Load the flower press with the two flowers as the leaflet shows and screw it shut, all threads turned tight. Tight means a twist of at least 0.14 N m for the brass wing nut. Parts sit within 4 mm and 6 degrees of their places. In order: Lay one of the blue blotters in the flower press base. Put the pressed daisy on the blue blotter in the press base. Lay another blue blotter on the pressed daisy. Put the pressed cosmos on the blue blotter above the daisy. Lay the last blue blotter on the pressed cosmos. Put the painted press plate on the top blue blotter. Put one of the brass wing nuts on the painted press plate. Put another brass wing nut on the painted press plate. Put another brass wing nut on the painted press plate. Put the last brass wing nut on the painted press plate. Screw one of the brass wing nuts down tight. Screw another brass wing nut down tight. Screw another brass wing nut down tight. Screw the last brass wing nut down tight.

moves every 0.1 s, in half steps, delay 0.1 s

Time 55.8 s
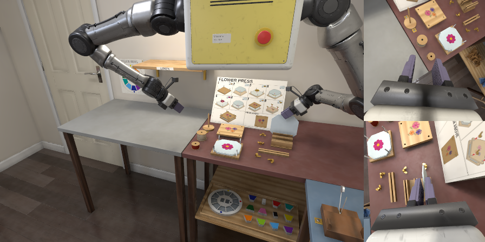C525 R628622517434570527542505591003e657570425 L491600506562571533547500412040e401514488

hold
hold
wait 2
R500472500
R496446501498500501500e512490492
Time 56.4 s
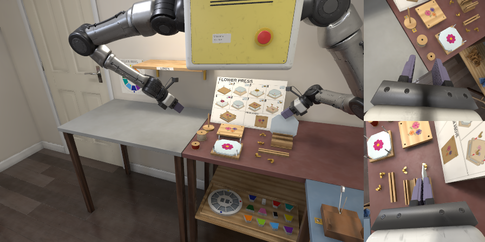C525 R627620517434570527542505591002e658570425 L491600506562571533547500412040e401514488

R468440496492500509500
R430454490483500520500
R395478483474500528500
R382496481470500529500
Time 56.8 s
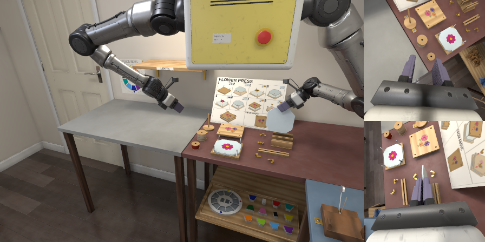C525 R615610515427565519541519589002e656571425 L492600506562571533547500412040e401514488

R375510479466498527500e446536518
R374514477464498526500e440538523
R375516479463496522500e437536525
R378518479462494520500
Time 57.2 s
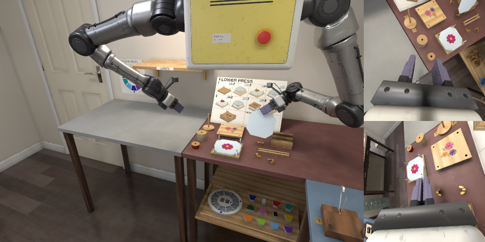C525 R590613510416554503534548581002e645578429 L491600506562571533547500412040e401514488

R378520479461492516500
R378522479458492513500
R382524478460492509500
R394524481463492506500
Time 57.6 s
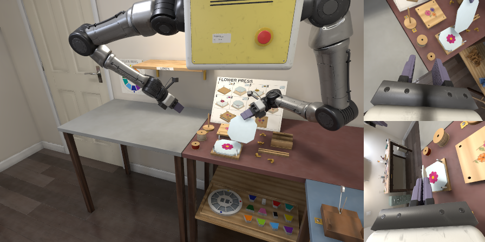C525 R565617505412544484524572565002e632584436 L491600506562571533547500412040e401514488

R417522484470492502500e441516527
R443518489479494500500
R471512494489498499500
hold
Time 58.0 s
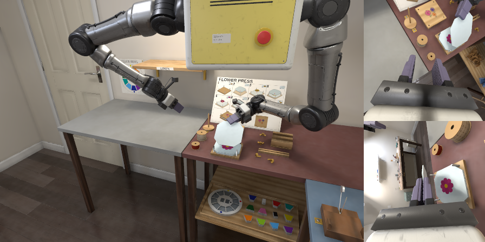C525 R552621502413540473522582553002e622586440 L491600506562571533547500412040e401514488

R500500500500500500500
hold
R500504500498500501500
R503522503490500504500
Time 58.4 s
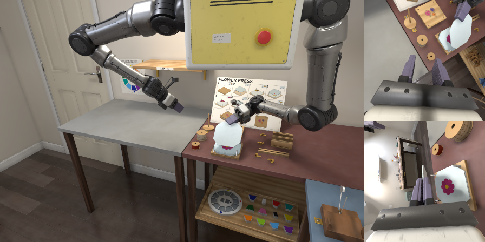C525 R551622502413540473521582553002e622586440 L491600506562571533547500412040e401514488

R504542507482500507500
R504552510479500510500
R502554509479500510500
R502546506484500506500
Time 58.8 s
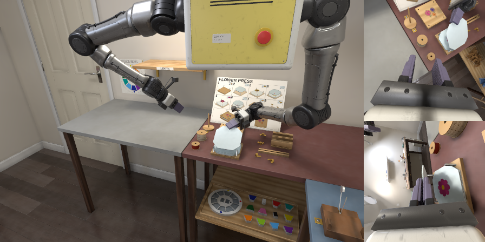C525 R552631503410531468516590541002e618586446 L491600506562571533547500412040e401514488

R501532502493500501530
R500516500
R500506500500500500500
hold
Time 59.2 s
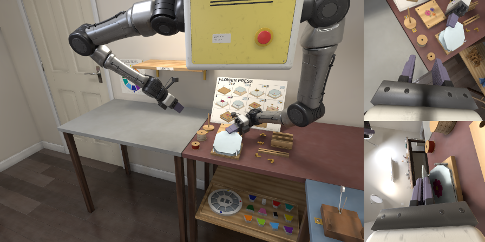C525 R552636503410529467515591538008e616586449 L492600506562571533547500412040e401514488

hold
hold
hold
hold
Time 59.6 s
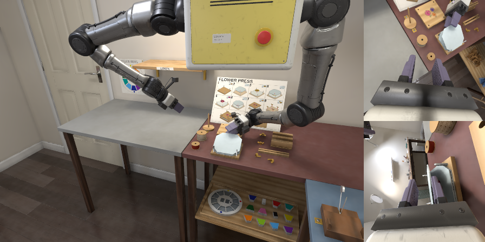C525 R552636504410528467515591537032e616586449 L491600506562571533547500412040e401514488

R500502500502500499500
R501512502512500495500
R502524506521500490500
R505530509526500488500
R508526515525500489500
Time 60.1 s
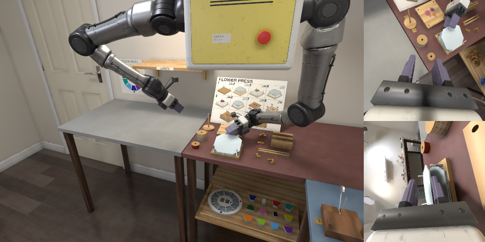C525 R553640505412537471520585548032e616586449 L491600506562571533547500412040e401514488

R511516522516500494500
R514506528
R508500522
hold
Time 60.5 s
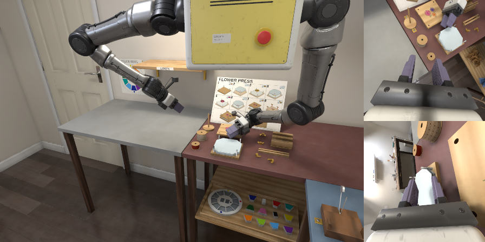C525 R555642509413541474522581554032e616585452 L492600506562571533547500412040e401514488

hold
hold
R504468507503502500500 L522486516508498501460
R506442513505506503500e517502474 L545476533518496500500
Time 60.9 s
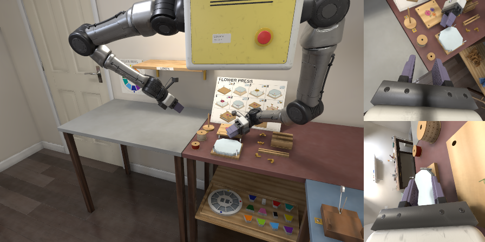C525 R554640510413541474522581554032e617585452 L492599507562570535547502412040e402514489

R511440519519518513500e513506454 L574484555524490497500
R513460521533530522500e500512436 L590504567524482497500
R516476521542542524500e488514425 L599522571519474494500
R522486526545548524500e474512425 L599534571512468492500
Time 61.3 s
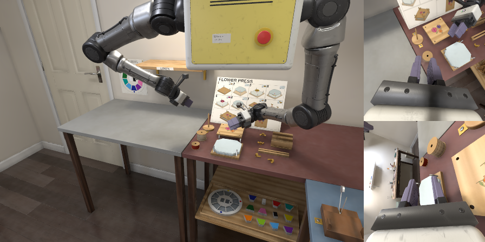C525 R557630514405532499524572565032e618587440 L509599520558563552557514419009e413528502

R522492528542552521500 L593544570506464492500
R523496530540556518500 L590554567499464493500
R528500529536562511500 L585562564495464494500
R529502528532564506468 L581572559490466495500
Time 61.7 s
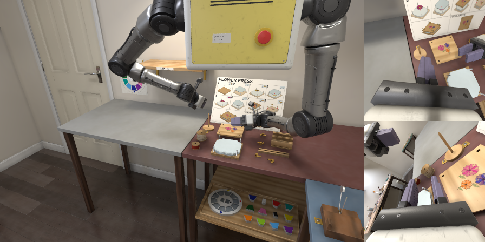C525 R562629520411514542543556571032e609589426 L528610535547559566576512436000e433546512

R529504528525566502500 L574582555486466496500
R529506528519568497500 L567590550485466498500
R532508525508570491500e390488466 L553598539483468499500e598556500
R534510524499570487500e390482474 L539602527483472499500e586548492
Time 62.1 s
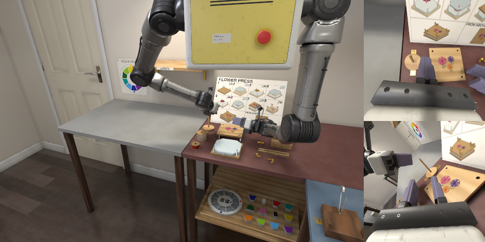C525 R569630526440507580573546551025e591588417 L542628545532565569589504454000e454559515

R535512522488568484500e421482476 L523586517484478500500
R533514519479564482500e456488480 L511564509487484501500
R525512513476546484500e486494483 L504534505
R514510509480530489500e512502492 L500512500497498500500
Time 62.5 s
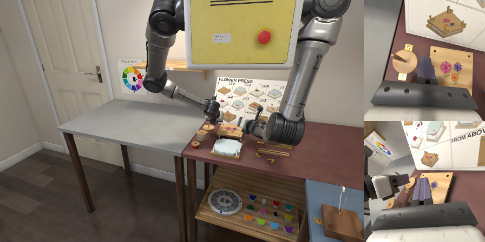C525 R575633530480523595592539510000e580585413 L545641548525571566594500465000e465565513

R513506512482522492500e570512498
R514504509482520492500e623518507
R518506505481520490500e632516520
R518514503472522490500e609510537
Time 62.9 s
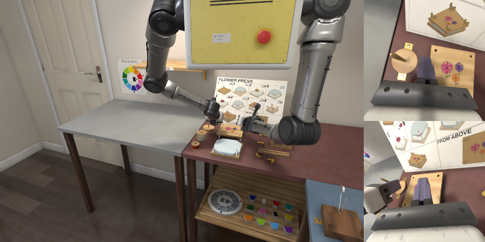C525 R578634531496535593594533492000e599588415 L545641548525571566594500465000e465565513

R518518505461524489500
R522520507450522488500 L498500501
R524522506441518490500
R525524505434512491500
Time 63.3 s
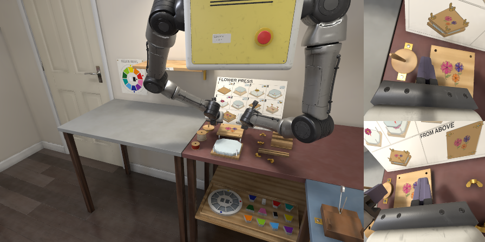C525 R582638533514563577593517469000e610589425 L545641548525571566594500465000e465565513

R522524504429504495500
R515520502444498496500
R507512499485498492500
R502506493519500486500
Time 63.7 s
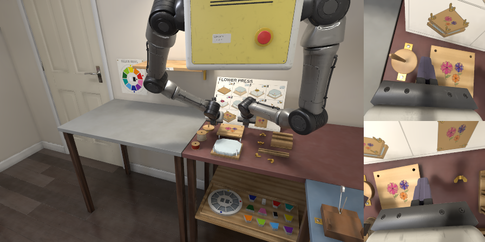C525 R586641534519583552594501465000e612588437 L545641548525571566594500465000e465565513

R499502490532500485500
R499496496528500489500
R500496500516500494500
hold
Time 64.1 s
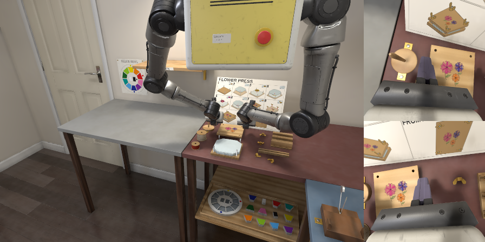C525 R586641532525571566594500465000e611589432 L545641548525571566594500465000e465565513

hold
R498518501 L504518502
R498536501e484500506 L507534502
R498538501 L506538500
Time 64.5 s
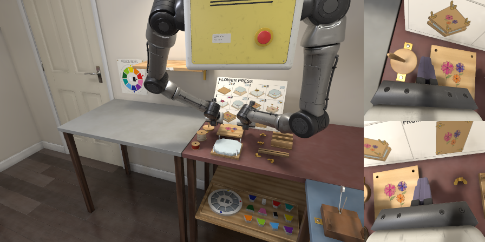C525 R585645533525571566594500465000e609589432 L546645548525571566594500465000e467566512

R498530501 L503530500
R497518503 L503520497
R494510502 L506510498
R490502504 L510504496
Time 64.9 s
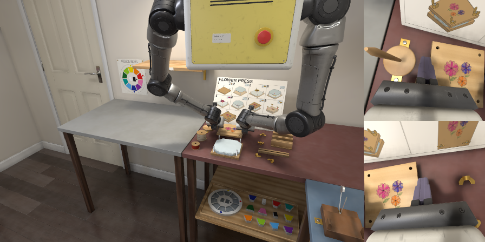C525 R585649533525571566594500465000e608589434 L547649548525571566594500465000e470568510

R487500506 L513500497
R491500505 L510498496
hold
hold
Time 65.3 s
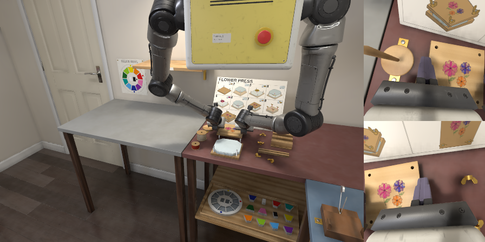C525 R584649533525571566594499465000e607589434 L547649548524571567594501465000e471569510

R491474502 L509474495
R492450499 L509450492
R485440486 L504438480
R481448466 L497448460
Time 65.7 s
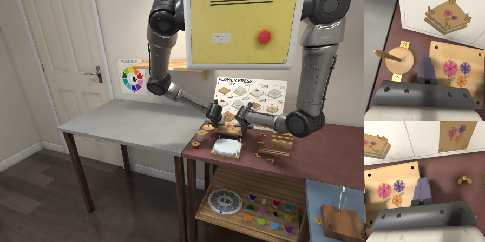C525 R584642532526571566594499465000e608589432 L547642547523571567594502466000e467566512

R471468440 L490468434
R468484424503502503500 L484486418
R465496417 L482496409499504496500
R463498415e482492425 L481498408
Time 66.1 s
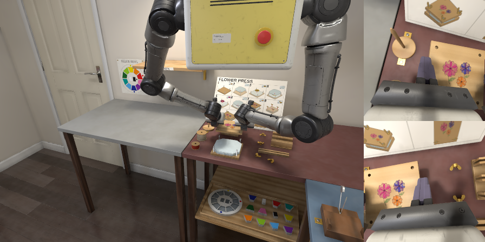C525 R580638518526571565593499463000e608588419 L543638532524571567594501465000e460567508

R463498415501500502500 L481498411
R463498415 L482498409e479512470
R463498415 L482498409499504498500
R465498417 L482498412
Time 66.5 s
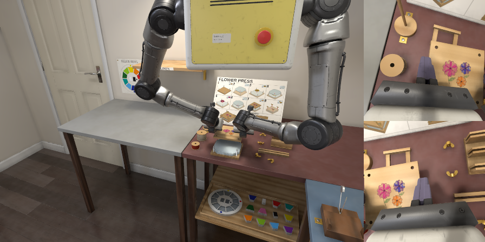C525 R574638500527571565593499463000e606585404 L538638515525570567593502464000e455570501

R467502423501502504500 L483502417
R470504436 L488506428
R478502463 L496504456
R487500488
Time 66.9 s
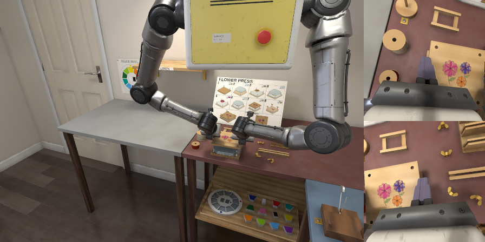C525 R570639487527571565592499462000e605582395 L534639502525571566593502463000e452572495

L509496495499502496500
hold
hold
L509498495
